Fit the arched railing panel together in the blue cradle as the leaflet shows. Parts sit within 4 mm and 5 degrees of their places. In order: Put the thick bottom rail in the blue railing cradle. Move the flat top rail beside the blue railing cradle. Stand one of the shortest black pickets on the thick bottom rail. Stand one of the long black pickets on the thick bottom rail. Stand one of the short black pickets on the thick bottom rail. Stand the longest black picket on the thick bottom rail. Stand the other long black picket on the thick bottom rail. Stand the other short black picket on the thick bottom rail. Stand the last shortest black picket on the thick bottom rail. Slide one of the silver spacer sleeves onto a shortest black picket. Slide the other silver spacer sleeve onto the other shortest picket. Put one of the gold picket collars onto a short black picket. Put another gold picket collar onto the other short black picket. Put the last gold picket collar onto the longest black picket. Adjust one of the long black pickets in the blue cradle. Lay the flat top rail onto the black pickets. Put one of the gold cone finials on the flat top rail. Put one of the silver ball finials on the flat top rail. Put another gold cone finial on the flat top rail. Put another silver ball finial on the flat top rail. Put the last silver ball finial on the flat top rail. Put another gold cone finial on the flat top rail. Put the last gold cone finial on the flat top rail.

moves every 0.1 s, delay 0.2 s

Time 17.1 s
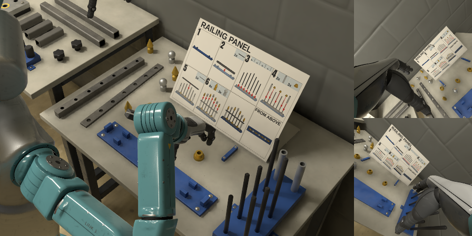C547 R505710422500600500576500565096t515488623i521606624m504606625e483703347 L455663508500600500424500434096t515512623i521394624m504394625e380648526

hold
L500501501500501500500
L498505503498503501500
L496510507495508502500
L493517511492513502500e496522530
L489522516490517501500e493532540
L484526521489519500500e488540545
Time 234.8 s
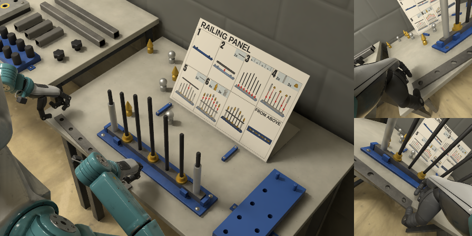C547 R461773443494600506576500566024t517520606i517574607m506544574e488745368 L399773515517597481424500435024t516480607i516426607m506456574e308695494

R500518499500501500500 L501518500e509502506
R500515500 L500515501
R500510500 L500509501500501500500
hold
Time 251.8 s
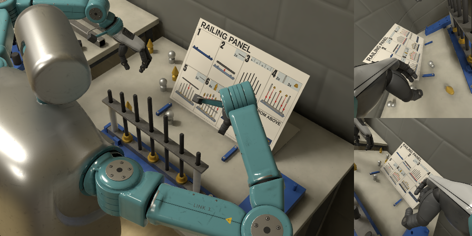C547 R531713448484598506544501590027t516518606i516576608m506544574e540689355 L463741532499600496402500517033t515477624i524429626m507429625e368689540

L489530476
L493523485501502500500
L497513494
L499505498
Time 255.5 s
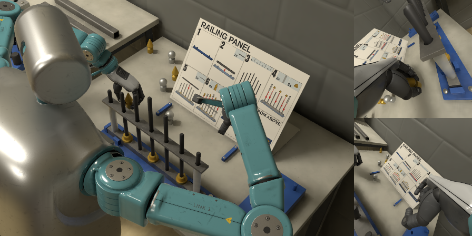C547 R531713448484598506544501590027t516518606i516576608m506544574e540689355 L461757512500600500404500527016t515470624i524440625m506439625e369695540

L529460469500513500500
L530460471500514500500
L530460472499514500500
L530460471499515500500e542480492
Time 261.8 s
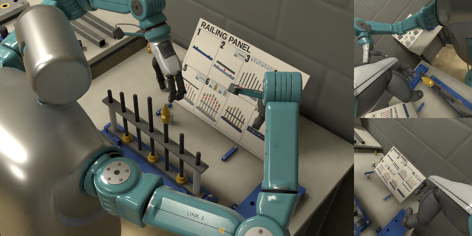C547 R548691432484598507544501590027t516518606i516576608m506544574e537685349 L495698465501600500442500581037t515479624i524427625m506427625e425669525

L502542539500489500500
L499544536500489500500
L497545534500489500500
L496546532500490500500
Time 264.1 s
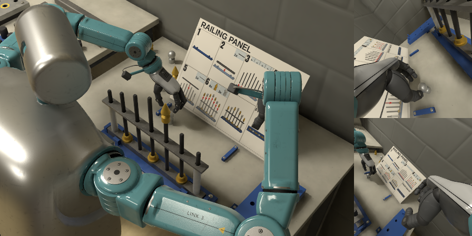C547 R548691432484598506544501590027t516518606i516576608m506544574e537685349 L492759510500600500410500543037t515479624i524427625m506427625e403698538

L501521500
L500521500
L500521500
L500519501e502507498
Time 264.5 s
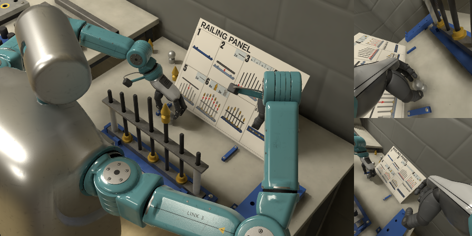C547 R548691432484598506544501590027t516518606i516576608m506544574e537685349 L493767510500600500410500543037t515479624i524427625m506427625e404701538

L500516500
L500509500
hold
L500500500
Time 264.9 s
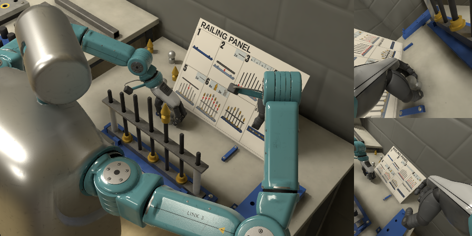C547 R548691432484598506544501590027t516518606i516576608m506544574e537685349 L493774510500600500410500543037t515479624i524427625m506427625e405705536

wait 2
Lt500495500i500505500m500505500
hold
Lt500495500i500505500m500505500
Lt500496500i500505500m500505500
Lt500496500i500505500m500505500
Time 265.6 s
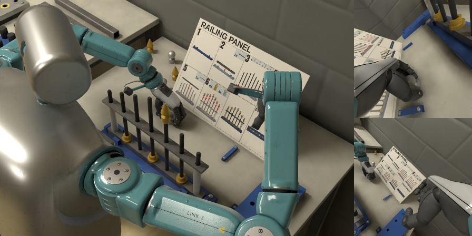C547 R548691432484598506544501590027t516518606i516576608m506544574e537685349 L493774510500600500410500543030t515476624i524431625m506431625e405706536

Lt500496500i500505500m500505500
Lt500496500i500506500m500501500
Lt500496500i500506500
Lt500497499i499502499m500502499
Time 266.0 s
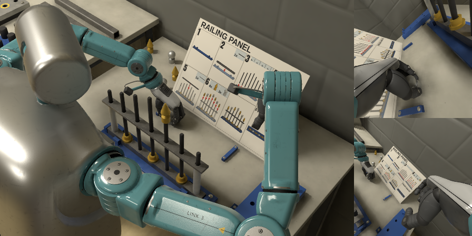C547 R548691432484598506544501590027t516518606i516576608m506544574e537685349 L493774510500600500410500543019t515471624i524437626m506437626e405706536

Lt501493498i499503498m500505498
hold
Lt501492498i499504499
L500496500i499504499
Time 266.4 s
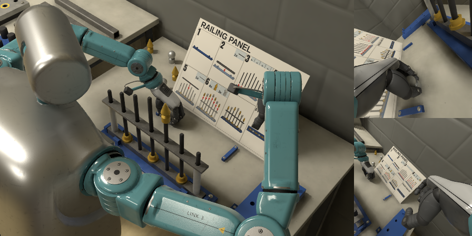C547 R548691432484598506544501590027t516518606i516576608m506544574e537685349 L492774510500600500410500543017t515470624i524438625m506437625e405706536

L500488500t501491498i499505499m500505499
L503478499499499500500
R499500499 L507469497499498500500
L514460495500495500500t501490497i499506498m500505498
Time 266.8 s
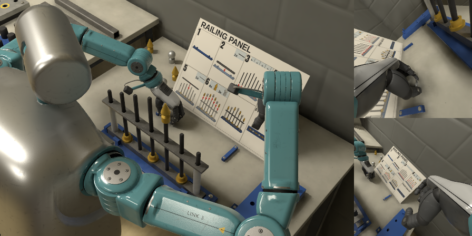C547 R548691433484598506544501590027t516518606i516576608m506544574e537685349 L493771510500600500410500543017t515470624i524438625m506438625e404704537

L521455492501491500500t501488496m500506497e516473498
L526454488500488500500t501487496i499506498e523470494
L529456483500487500500e525471491
L529457479500486500500e529472487
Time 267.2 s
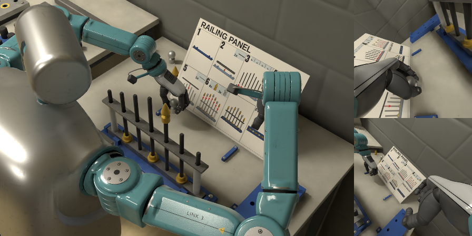C547 R548691432484598506544501590027t516518606i516576608m506544574e537685349 L499755508500600500406500534016t516469624i524439625m507438625e410693536

L528459475500485500500
L527459472500484499500
L526461469500484499500
L522462466500484500500
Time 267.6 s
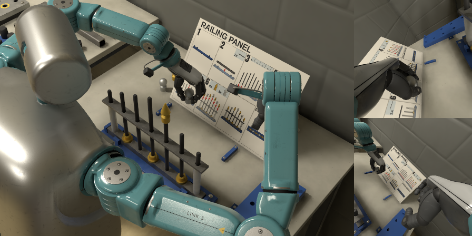C547 R548691432484598506544501590027t516518606i516576608m506544574e537685349 L511737498500600500401500514016t516469624i524439625m507438625e422682530

L516464462500485500500e526470472
L508466458501487500500
R500500500 L499469455501490500500
L489473453500493500500
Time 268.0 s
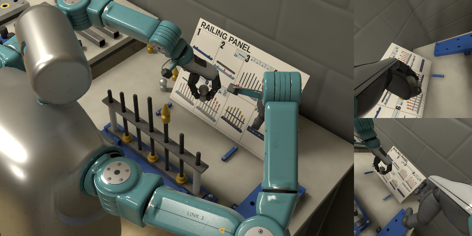C547 R548691432484598506544501590027t516518606i516576608m506544574e537685349 L519722483500600500400500492016t516469624i524439625m507438625e433670518

L481478453500496500500
L476482453500498500500e504478482
L473486454e503480483
L473492458e502483485
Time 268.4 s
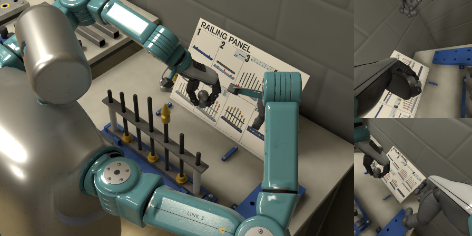C547 R548691432484598506544501590027t516518606i516576608m506544574e537685349 L514711464500600500402500483016t516469624i524439625m507438625e437661510

L476499463e504488485
L483505473
L490511484
L496511493
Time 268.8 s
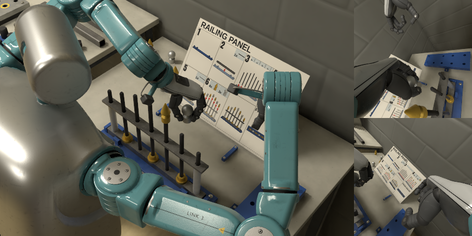C547 R548691432484598506544501590027t516518606i516576608m506544574e537685349 L503709447500600501402500482016t516469624i524439625m507438625e438656503

L498506497
hold
hold
hold
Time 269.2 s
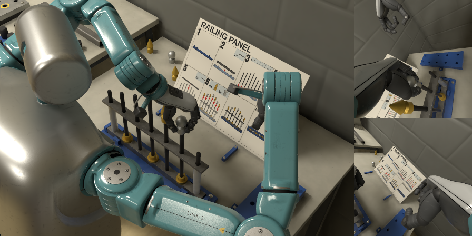C547 R548691432484598506544501590027t516518606i516576608m506544574e537685349 L501713444500600500402500482016t516469624i524439625m507438625e439657503

L501502500
L502504500501500499500
L502508500
L500510500501500500500
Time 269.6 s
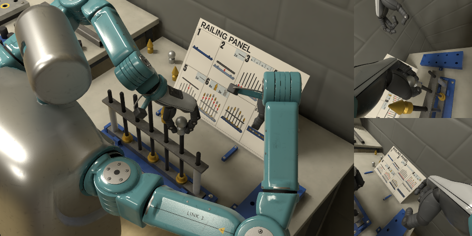C547 R548691432484598506544501590027t516518606i516576608m506544574e537685349 L502713444501600501402501482016t516469624i524439625m507438625e440657502

hold
L500502500
hold
hold
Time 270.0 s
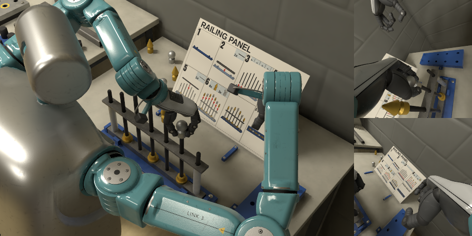C547 R548691432484598506544501590027t516518606i516576608m506544574e537685349 L502716444500600502402501482016t516469624i524439625m507438625e440658502

hold
L500503500
L500506500
L500508499
L500508499500500499500
hold
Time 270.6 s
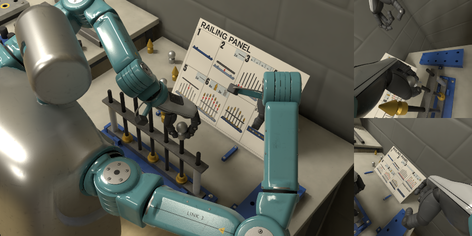C547 R548691432484598506544501590027t516518606i516576608m506544574e537685349 L502718444500600502402501482016t516469624i524439625m507438625e441659502

hold
L500501501
hold
hold
L500501500500498500500t500494498i500503499m500503499
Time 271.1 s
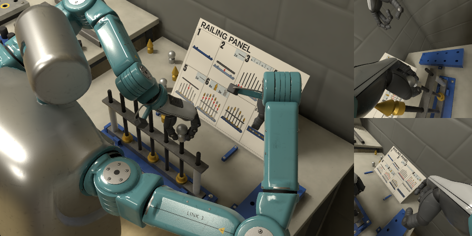C547 R548691432484598506544501590027t516518606i516576608m506544574e537685349 L502720444501600502402502482016t516469624i524439625m507438625e441660502

L500501500500497500500t500501500i500500501m500501500
Li500499500m500499500
Lt500501500i500498500m500498500
Lt500501500i500497500m500497500
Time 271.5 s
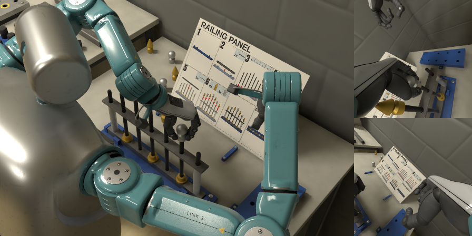C547 R548691432484598506544501590027t516518606i516576608m506544574e537685349 L502720444501600502402502480019t515471624i524438626m507437625e441660502

Lt500502500i500497500m500497500
Lt500508500i500491500m500492500
Lt500506500
hold
Lt500502500
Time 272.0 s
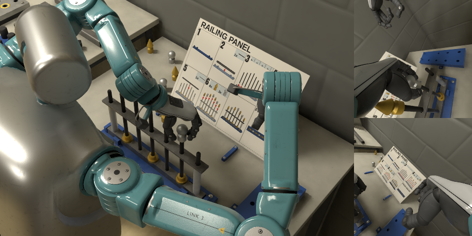C547 R548691432484598506544501590027t516518606i516576608m506544574e537685349 L502720444501600502402502480033t515477624i524430626m507429625e441660502

Lt500501500
hold
Lt500499500i500501500m500501500
L500494500
L500486500
L500478500
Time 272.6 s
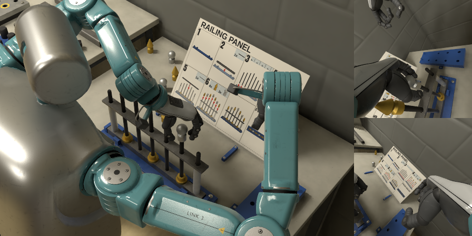C547 R548691432484598506544501590027t516518606i516576608m506544574e537685349 L502719444501600502402502480034t515478624i524428626m507428625e441659502

L500473500e494486497
L500471500e493484496
L500472501e492482494
L500475505e489480495
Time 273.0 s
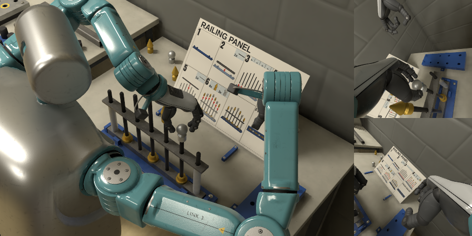C547 R548691432484598506544501590027t516518606i516576608m506544574e537685349 L502710444501600502402502480034t515478624i524429626m507429625e440656501

L501478511500499500500e488484500
L502481524500498500500e487493511
L504484538500498501500e485500520
L505489549500497501500
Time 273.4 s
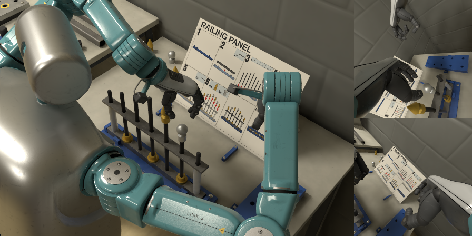C547 R548691432484598506544501590027t516518606i516576608m506544574e537685349 L502700447501600502402502479034t515478624i524429626m507429625e435649500

L504494554499497500500e483513531
L501500555500497500500
L498506554500496500500
L496510553500496500500
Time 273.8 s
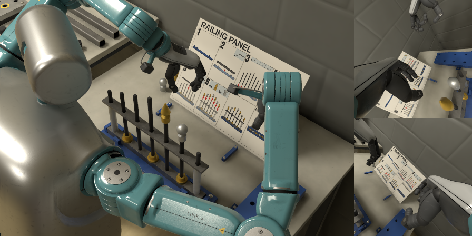C547 R548691432484598507544501590027t516518606i516576608m506544574e537685349 L504696470501600501403501474034t515478624i524429626m507429625e426652514

L493513553500496500500
L491516552500496500500
L489518551500496500500
L488519550500497500500e474515520
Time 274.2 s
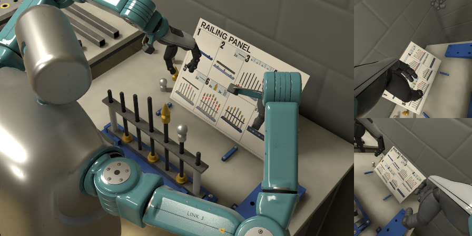C547 R548691432484598507544501590027t516518606i516576608m506544574e537685349 L501701493501600501405501469034t515478624i524429626m507429625e417659526

L488521549500497500500e474516518
L487522548500496500500e474517516
L487524549500496501500e477518514
L489523549500496500500e478515511
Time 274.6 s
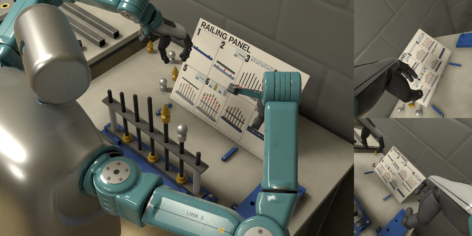C547 R548691432484598506544501590027t516518606i516576608m506544574e537685349 L496710513501600500407501464034t515478624i524429626m507429625e406667534

L489525548500496500500e481518510
L491526546500495500500e485518508
L493530546500495500500e488520507
L497530546500495500500e495516504
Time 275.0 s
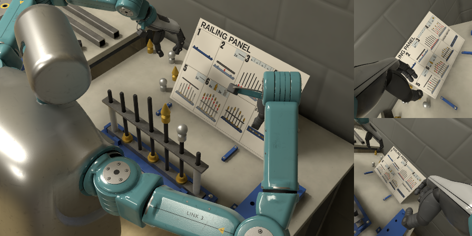C547 R547691432484598507544501590027t516518606i516576608m506544574e537684349 L492719531500600500409500460034t515478624i524429626m507429625e399672537

L499533544500494500500
L505536540501494500500
L510540536501494500500
L513542531500494500500
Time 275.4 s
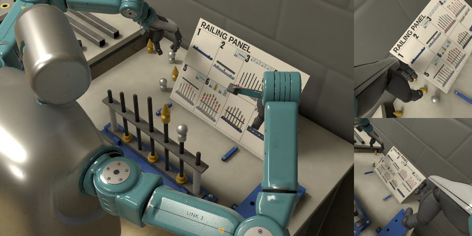C547 R548691432484598506544501590027t516518606i516576608m506544574e537685349 L492734552500600500413500451034t515478624i524429626m507429625e398682539

L513543527500494499500
L510538519501495499500
L507529511
L504516505
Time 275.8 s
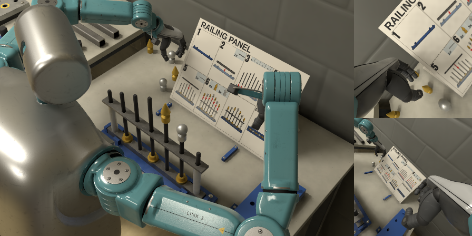C547 R548691432484598506544501590027t516518606i516576608m506544574e537685349 L497752563500600500417500445034t515477624i524429626m507429625e405692538

L502506501500499500500
hold
hold
L500500500
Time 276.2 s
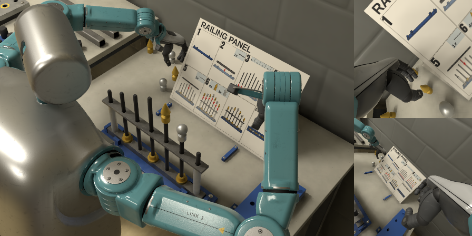C547 R548691432484598506544501590027t516518606i516576608m506544574e537685349 L498756565500600500418500443034t515477624i524429626m507429625e407694537

L500503500
L500511500e500502499
L500519500e502506499
L500522500e502509498
L500524500e503512498
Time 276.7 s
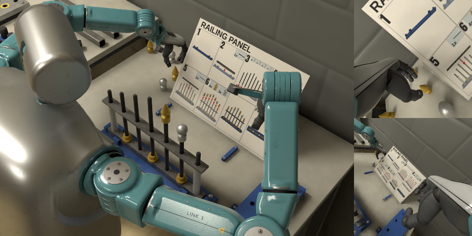C547 R548691432484598506544501590027t516518606i516576608m506544574e537685349 L498758564500600500418500443034t515477624i524429626m507429625e408695537

L500524500e503512497
L500524500
L500521500
L500517500501500499500
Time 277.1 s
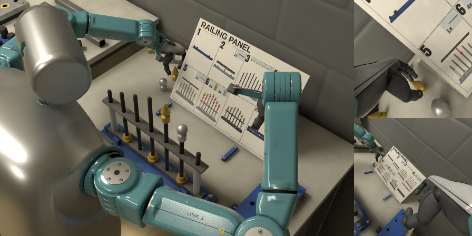C547 R548691432484598506544501590027t516518606i516576608m506544574e537685349 L498769565500600500418500443034t515477624i524429626m507429625e410701536

L500509500
hold
L500500500
hold
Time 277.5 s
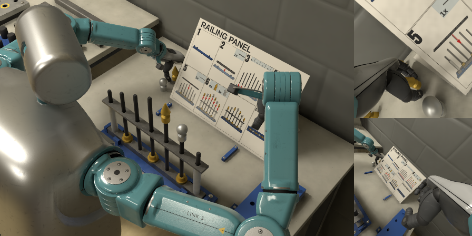C547 R548691432484598506544501590027t516518606i516576608m506544574e537685349 L498774565501600501418501443034t515477624i524429626m507429625e410703535

Lt500499500i500503500m500502500
Lt500496500i500506500m500505500
Li500506500
Lt500496500i500506500m500505500
Lt500497500i500506500m500505500
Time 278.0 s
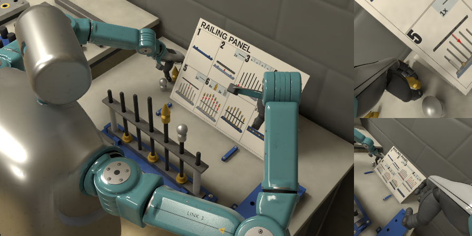C547 R548691432484598506544501590027t516518606i516576608m506544574e537685349 L498775565501600501418501443028t515475624i524433626m507432625e410703535

Lt500497500i500507499m500505500
Lt500496500i499500499m500505500
Lt500501500m500505500
Lt500499500i499502500m500501500
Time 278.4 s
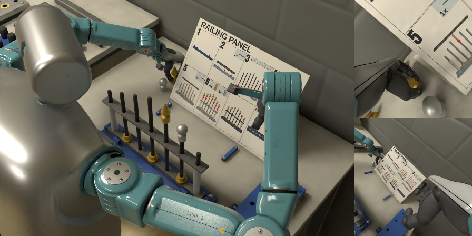C547 R548691432484598506544501590027t516518606i516576608m506544574e537685349 L498774565501600501418501443019t515472624i525439626m507438625e410703535

Lt500494498i500505499m499502498
L500500500
L500494500t500493498
L500485500t501492498i499504499m500503499
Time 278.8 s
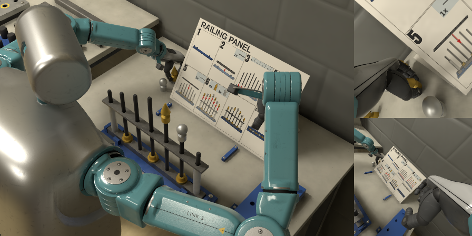C547 R548691432484598506544501590027t516518606i516576608m506544574e537685349 L498775565501600501418501443017t515472624i524440625m506439625e410703535

L499473499t501491498i499505499
L498465496i499506499
L495457491t501491498m500504499e487474507
L492451486499501500500t501489497i498507497m500505498e484470507
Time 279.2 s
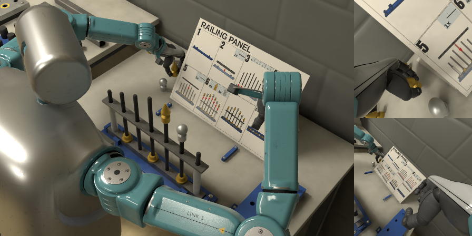C547 R548691432484598506544501590027t516518606i516576608m506544574e537685349 L497765564501600501418501443016t515471624i524439626m506439625e407698537

L488449482t501488497i498508497e480471506
L485450478e479473505
L485453474500501501500i499507498e480475503
L486456470500502501500e484476501
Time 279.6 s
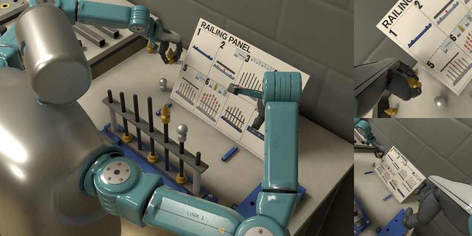C547 R548691432484598507544501590027t516518606i516576608m506544574e537685349 L493747558501600500417501444016t515471624i524440625m506440625e402689539

L489458465499504501500
L492461460499506501500
L497464457499507500500
L500467454499509500500
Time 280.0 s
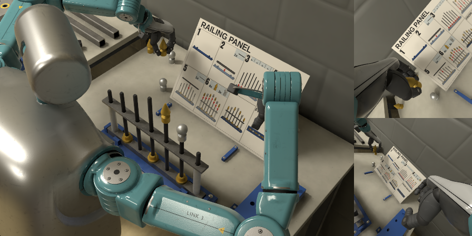C547 R548691432484598506544501590027t516518606i516576608m506544574e537685349 L488727543500600501414501448016t515470624i524440625m506440625e394677540

L503470452500510501500
L505472452500510501500e513481493
L507474451499511500500e515480492
L507475450499512500500
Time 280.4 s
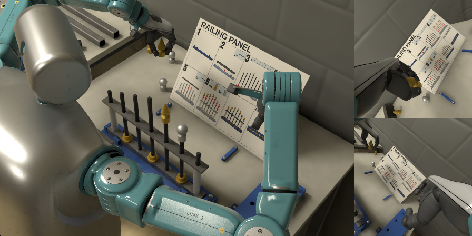C547 R548691432484598506544501590027t516518606i516576608m506544574e537685349 L488714523500600501408501460016t515470624i524440625m506440625e396670538

L508477450500512500500
L509477450500512500500
L510479450500512500500
L511480449499512500500
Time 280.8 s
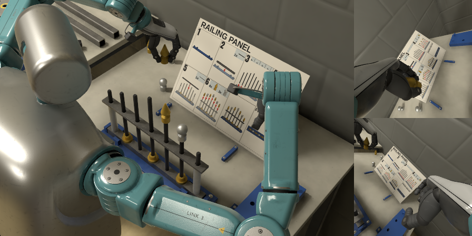C547 R548691432484598506544501590027t516518606i516576608m506544574e537685349 L491704502501600501403501477016t515470624i524440625m506440625e404664533

L512481449499512500500e525484482
L512482449500512500500
L512485448500512500500t502488497i498508497
L513488447500512500500
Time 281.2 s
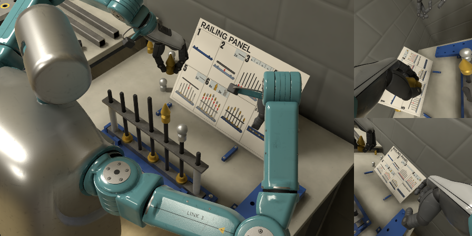C547 R548691432484598506544501590027t516518606i516576608m506544574e537684349 L496696481500600500400500494016t515470624i524440625m506440625e415657526

L515493447499511500500
L516497447499511500500e529496473
L516504451500510500500e528498472
L516512456500508500500e524497472
